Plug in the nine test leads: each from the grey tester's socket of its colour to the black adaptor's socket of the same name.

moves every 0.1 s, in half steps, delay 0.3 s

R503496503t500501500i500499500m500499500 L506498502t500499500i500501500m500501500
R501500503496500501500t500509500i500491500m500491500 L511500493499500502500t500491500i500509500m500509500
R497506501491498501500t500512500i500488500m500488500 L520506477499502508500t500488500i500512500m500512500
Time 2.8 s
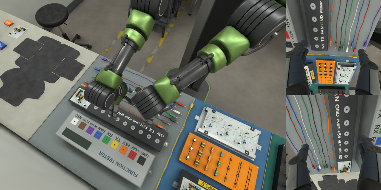C565 R476662314500600500450500414126t500425646i512574647m488574647e509575369 L514651303500600500550500586126t500575645i512426647m488426647e574566331

R494512504485496499500t500511500i500489500m500489500 L535516457499504515500t500489500i500511500m500511500
R496516513484494499500t500510499i500490499m500490499 L553526435499506521500t500489500i500511500m500511500
R499518523480492498500t500511500i500489500m500489500 L570530420498506525500t500489500i500511500m500511500
R500518532478490497500t500511500i500489500m500489500 L589532409495508528500t500489500i500511500m500511500
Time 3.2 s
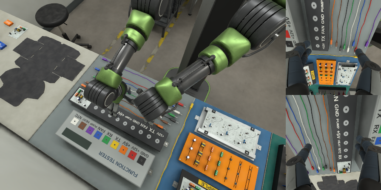C565 R475663314500600496450497413109t500436646i512562647m488562647e509577371 L516652300497600500551502586110t500564646i512437647m488437647e577569331

R502514539476490496500t500512500i500488500m500488500 L605530410492510531500t500489500i500511500m500511500
R505510544476488496500t500511500i500489500m500489500 L616526416490512530500t500489500i500511500m500511500
R509504549476488496500t500511500i500489500m500489500 L625522425488512530500t500489500i500511500m500511500
R512500552475486498500t500511500i500488500m500488500 L632516436487512527500t500489500i500511500m500511500
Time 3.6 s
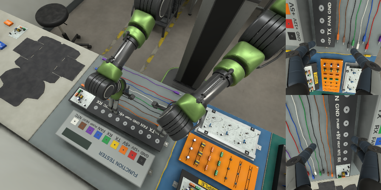C565 R475666318503599484455487412083t500449646i512550647m488550647e512585381 L528657285481598499554511583084t500551646i512450647m488450647e591578328

R516494556475486498500t500512500i500488500m500488500 L639510449485512527500t500489500i500512500m500512500
R519488559475486500500t500512500i500488500m500488500 L643504462484512524500t500488500i500512500m500512500
R523482560475486500500t500512500i500488500m500488500 L646496478482514522500t500488500i500512500m500512500
R526478561476486503500t500513500i500488500m500488500 L648490491481514519500t500487500i500513500m500513500
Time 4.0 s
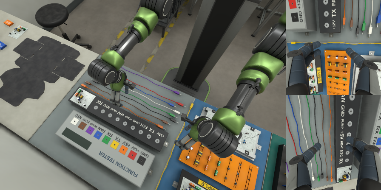C565 R476666326506596471461476411056t500462646i512536647m488536647e518593394 L548660273465594494557526578058t500538646i512463647m488463647e609589332

R530470562476484503500t500504500i500498500m500498500 L646484505482514517500i500509500m500509500
R531466565475484505500t500512496i500491497m500491497 L644478517480514515500t500489497i500509498m500509498
R535460566477484505500t500505500i500495500m500495500 L641472531481514513500t500496500i500504500m500504500
R538454565477484507500t500511497i500491498m500491498 L638468543480514510500t500490497i500508498m500508498
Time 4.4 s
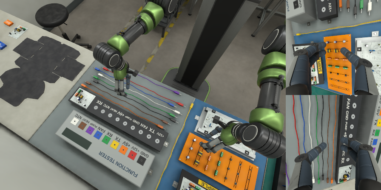C565 R480663335508591458468463413031t500476646i512524647m488524647e527599408 L572659270453588489558540570030t500524646i512477647m488477647e624597343

R539452561479484508500t500521491i500483494m500483494 L625466549480514508500t500481492i500515495m500515495
R538452557481486506500t500503499i500497499m500497499 L610464555484514505500t500495499i500504499m500504499
R533458548485488506500t500493503i500503502m500503502 L589466550486512504500t500507503i500496502m500496502
R527464538488490505500i500508504m500508504 L568472543489508501500
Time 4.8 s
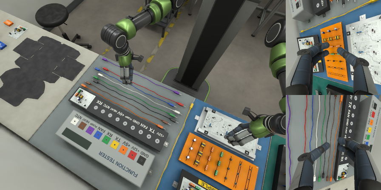C565 R486656345509585447478450416009t500488642i512515644m488515644e537602422 L595654276446582483560552560009t500512643i512486645m488486645e634602359

R519476525492494504500t500492503 L544480531492506499500
R510486514495496503500
hold
L503498503500500500500
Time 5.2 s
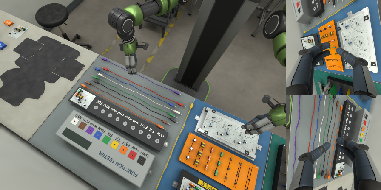C565 R491649352510581442484444419018t500482645i512517646m488517646e545602429 L607649283443580481563557553018t500518645i512483647m488483647e637602370

hold
hold
hold
hold
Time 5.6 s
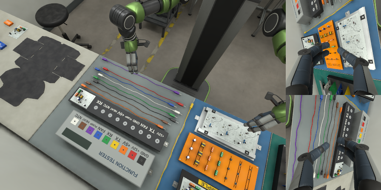C565 R491649352510580441485443419019t500481645i512517646m488517646e546602430 L608649284443580480563557552020t500519646i512482647m488482647e637602371

R501498503 L501498503
R503498505
L501498503
hold
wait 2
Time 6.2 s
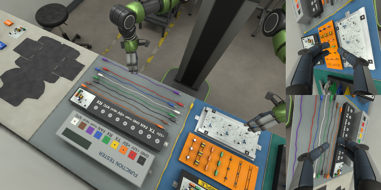C565 R492649353510580441485443419019t500481645i512517646m488517646e546602430 L608649284443580480563557552020t500519646i512482647m488482647e637602371

B501497500
B504488501
B509477501
B513466502
B516456502
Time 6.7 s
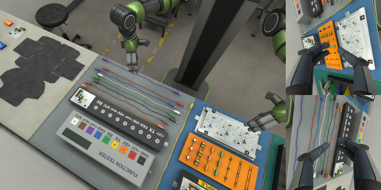C565 R491648353510580441486443419019t500481645i512517646m488517646e544602431 L608649284443580481563557552020t500519646i512482647m488482647e635602372

B519448503
B521444503
B522441503
B522441503
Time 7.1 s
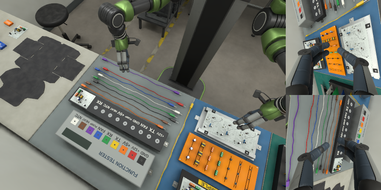C565 R474649355510580441486443419019t500481645i512517646m488517646e525602433 L592649287443580480563557553020t500519646i512482647m488482647e616602375

B521443504
B520448503
B517453502
L506500502 B514461502
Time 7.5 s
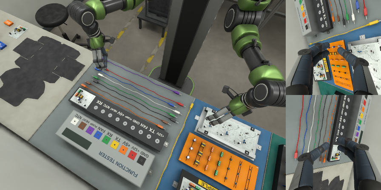C565 R447649359511580441487443419019t500481645i512517646m488517646e497602437 L565649292444580480562557553020t500519646i512482647m488482647e590602380

B510472502
B507483501
hold
hold
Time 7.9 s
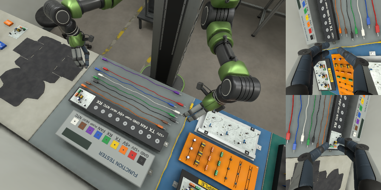C565 R427649361512580441487443419019t500481645i512517646m488517646e479602440 L545649295444580479562557554020t500519646i512482647m488482647e572602383

hold
hold
hold
hold
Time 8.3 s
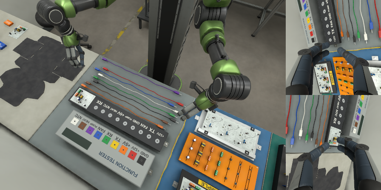C565 R425649361512580441488443419019t500481645i512517646m488517646e478602440 L544649296444580479562557554020t500519646i512482647m488482647e570602384

hold
hold
R504498501
hold
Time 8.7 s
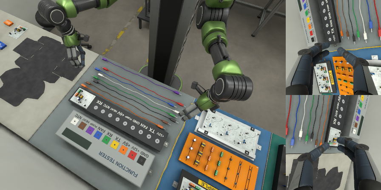C565 R425649361512580441487443419019t500481645i512517646m488517646e477602440 L543649296444580479562557554020t500519646i512482647m488482647e570602383

hold
hold
hold
R499502502 L499500502
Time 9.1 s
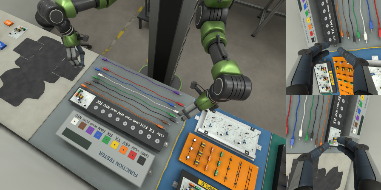C565 R425649361512580441487443419019t500481645i512517646m488517646e477602440 L543649296444580479562557554020t500519646i512482647m488482647e570602384

R501512503e500512500 L501510503e500512500
R501528503e500530500 L501528503e500528500
R501542503e500544500 L501544503e500544500
R501548503e500552500 L501550503e500552500
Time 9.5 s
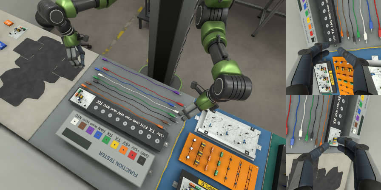C565 R425649361512580441487443419019t500481645i512517646m488517646e477602440 L543649296444580479562557554020t500519646i512482647m488482647e570603384

R502542501e498548499 L500544500e501548498
R502528501
hold
L501502503
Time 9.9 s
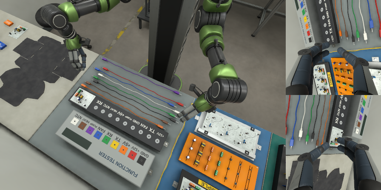C565 R425656361512580441487443419019t500481645i512518646m488518646e477610440 L543656296444580479562557554020t500519646i512482647m488482647e570610384

hold
hold
R499500502
hold
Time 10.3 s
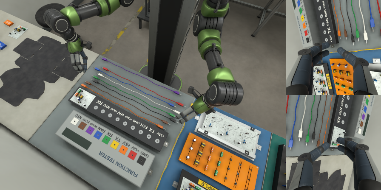C565 R425658361512580441487443419019t500481645i512518646m488518646e477612440 L543658296444580479562557554020t500519646i512482647m488482647e570612384

R501502509502502501500 L501502509501498498500
R508508524503504503500 L503508527499494496500
R518516545508508507500 L505516551499490491500
R526524564512514508500 L507524575500486487500
R533530582518518510500 L507530594502482484500
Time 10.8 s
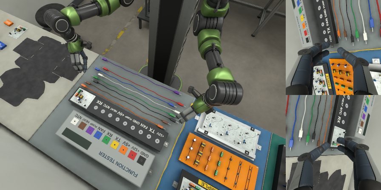C565 R425659362511581442487443419019t500481645i512518646m488518646e478612441 L543659297445581479562557555020t500519646i512482647m488482647e570612385

R536536596524520511500 L511536608505478480500
R538540603528522510500 L512542617508476477500
R539542605531524509500 L513544619509476475500
R538546603531524507500 L512546617511476476500
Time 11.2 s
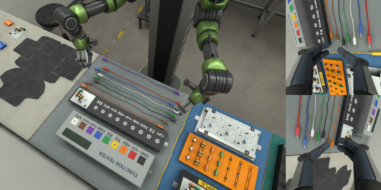C565 R429664374502586449483450415019t500481645i512518646m488518646e486610449 L545664310454585475561551561020t500519646i512482647m488482647e572610399

R536548596531524507500 L512548610511476474500
R531550585530524506500 L510550597511474474500
R527552573530524504500 L509552584511476474500
R521554560529524502500 L506554566513476475500
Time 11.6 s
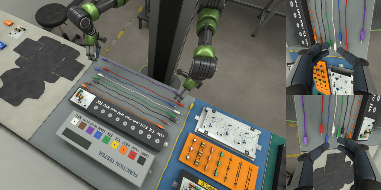C565 R435671391492593465473464411019t500481645i512518646m488518646e494607458 L547671329471592474558539572020t500519646i512482647m488482647e580606413

R515550541527520501500 L504550548514478473500
R510546527523518500500 L502544530513482475500
R505536515520514498500 L498536516510486478500
R502526507514510496500 L499526508507490486500
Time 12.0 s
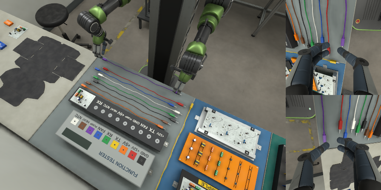C565 R439680403486597482461478410019t500481645i512518646m488518646e495606461 L548680342488597478552525582020t500519646i512482647m488482647e587605413

hold
L501506503501496496500
hold
hold
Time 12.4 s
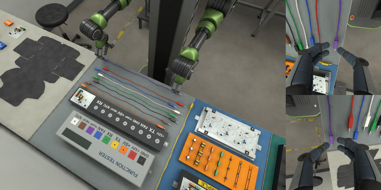C565 R440685405487599492455487412019t500481645i512518646m488518646e491607459 L549685344499598482548516586020t500519646i512482647m488482647e587607408

hold
hold
hold
R500502500 L498500499
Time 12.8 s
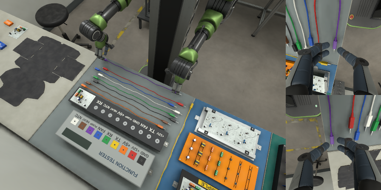C565 R440685405487599492455487412019t500481645i512518646m488518646e491607459 L549686344500598482548516586020t500519646i512482647m488482647e587607408

R499502497 L499502497
hold
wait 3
R501514503502504501500 L499514502505500498500
R502528505504508499500 L499528502510500497500
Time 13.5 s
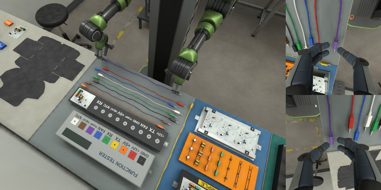C565 R439686404487599492455487412019t500481645i512518646m488518646e491607458 L549686343500598482548516586020t500519646i512482647m488482647e587607408

R503540503 L500538500510500497500
R501540503t500503500i500496500m500496500 L500538500507500498500t500495500i500505500m500505500
R500532500502502501500t500504500i500495500m500495500 L500530500
R500522500t500504500 L502520501t500495500i500506500m500506500
R502514501t500504500i500495500m500495500 L501514503t500495500i500506500m500506500
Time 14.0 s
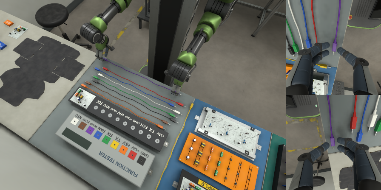C565 R440690405487599495452489413019t500481645i512518646m488518646e490608457 L548690344502599486548512587020t500519646i512482647m488482647e584608405

R500512500t500504500i500495500m500495500 L502512501t500497500i500506500m500506500
R500514500t500499501i500498500m500498500 L500514500t500494498i500506498m500506498
R499516497t500511496i500490496m500490496 L501518498t500481490i500516492m500517492
Rt500523488i500480490m500480490 Lt500471481i500526485m500526485
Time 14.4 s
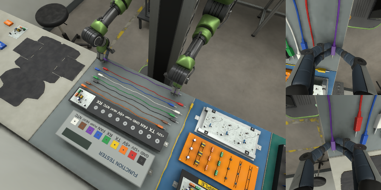C565 R440693405487599496451490413010t500486645i512513647m488513647e489608456 L549693344502599487548511587009t500513645i512487647m488487647e584608404

Rt500532479i500472484m500472484 Lt500468479i500528484m500528484
R498506495t500531480i500473485m500474485 L499506497
R499494496t500530481 L499494497
R501476496m500474486 L496476499498500499500
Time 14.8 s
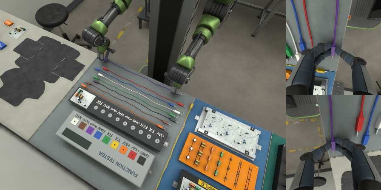C565 R440694405487599496452490413006t500488643i512511646m488511646e489608456 L549694344502599487548511587005t500511643i512489646m488489646e583608404

R501460496 L496460501496500501500
R504452499497500501500t500525486i500477489m500478489 L497452503492500504500
R506456500495500502500t500520490i500481491m500481491 L498456506492500506500
R506468502495500502500 L498470506492500504500
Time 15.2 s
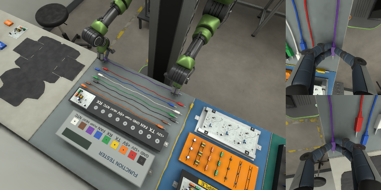C565 R440692405487599495452489413005t500489643i512511646m488511646e489608457 L548692344502599486548511587005t500511643i512489646m488489646e585608405

L501484504
hold
hold
hold
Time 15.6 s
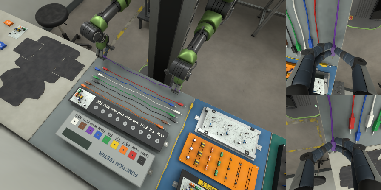C565 R441685405486599493452487413005t500488643i512511646m488511646e491607459 L548686344500598482548516587005t500511643i512489646m488489646e587607408

L500500500
hold
R503492499496502501500 L499492502499498504500
R508480496491506501500 L495480502497494509500
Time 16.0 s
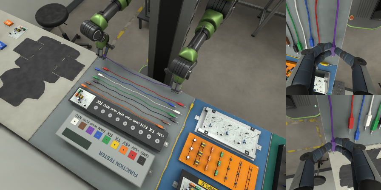C565 R441685404486599493452487413005t500488643i512511646m488511646e491607459 L548685344500598482548516586005t500511643i512489646m488489646e587607408

R514462490482512502500 L492460504496490518500
R522444486476516502500 L487444506494484523500
R526430480470520502500 L480428508493480531500
R530418475464524500500 L476416508491476537500
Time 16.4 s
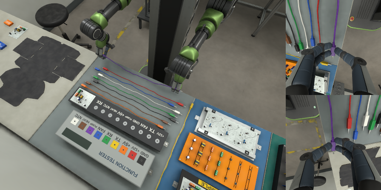C565 R441682404485598489449483416005t500488643i512511646m488511646e493606461 L547682344496598481545519587005t500511643i512489646m488489646e588606410

R533412467463526497500 L470410506490474539500
R533410461462526495500t500523488i500479489m500480490 L467410503490474541500
R532412456460524494500t500526486i500476488m500478489 L461412501489474543500
R530416451460524492500t500528483i500474486m500475487 L460414499489474543500
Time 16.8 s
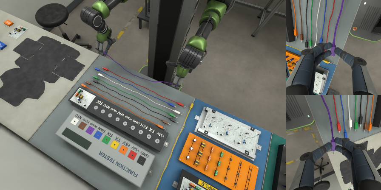C565 R446670399482595473439468427005t500488643i512511646m488511646e499602468 L543670345481595475528530591005t500511643i512489646m488489646e589602419

R529420447458524492500t500530481i500473485m500474486 L457418495489474543500
R528422440457522489500 L454422492489476543500
R525428437456522487500 L453428490491476543500
R520432433457522485500 L452434487491478543500
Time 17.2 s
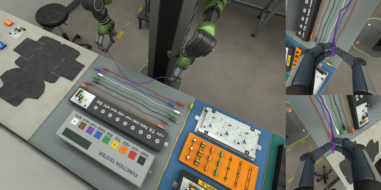C565 R451656391480587456429456445005t500489643i512511646m488511646e503599474 L536655345463586465506540591005t500511643i512489646m488489646e589598428

R516440431455520482500 L450442485493478544500
R513446428456518480500 L451450483493480544500
R510452425456518480500 L450456480495482543500
R506458424457516478500 L450462478495484543500
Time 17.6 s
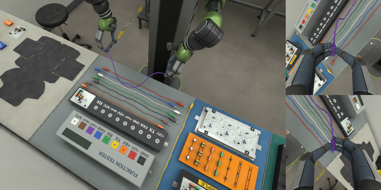C565 R455644380480576438419451466005t500489643i512511646m488511646e504597476 L528644343449573455484543589005t500511643i512489646m488489646e588595433

R505466421455514478500 L451470476495484543500
R500472417455514478500 L452476474497484544500
R497478414456512476500 L451484472497486544500
R494484409456510476500 L450490467499488546500
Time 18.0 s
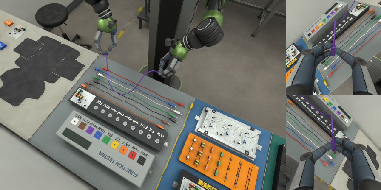C565 R456636367481561423412455486005t500489643i512511646m488511646e503598475 L519637339438558447465539585005t500511643i512489646m488489646e588594435

R492492404456510476500 L449502465499488546500
R489502394456510476500 L446512460499490546500
R487514387457510476500 L443524457499490546500
R484526378457508476500 L441540451499490546500
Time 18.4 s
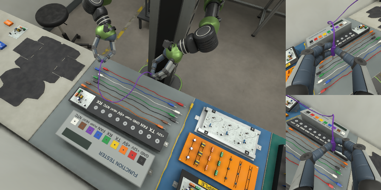C565 R455633352483543411406467502005t500489643i512511646m488511646e499601472 L511634334430541442450529581005t500511643i512489646m488489646e588595433

R481540374461508480500 L440556449500490542500
R479552374466510482500 L440572449499490538500
R480562383473510486500 L445584453499492532500
R482570394479510488500 L450594457500492523500
